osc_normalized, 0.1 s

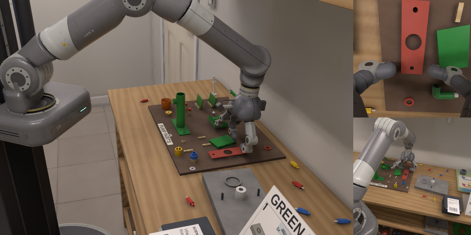R 641 247 46, -8 -6 -99, -59 81 0, 48, tips 0 -37 158, 30 122 159, 0 34 160, -30 122 159. Camera 818 -793 675, -31 83 -46, 94 35 0

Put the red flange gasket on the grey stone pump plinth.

[-0.001, 0.000, -0.050, -0.003, 0.014, 0.002, 0.37, 0.000, 0.000, 0.000, 0.000, 0.000, 0.000, 0.000, 0.000, 0.000, 0.000, 0.000, 0.000]
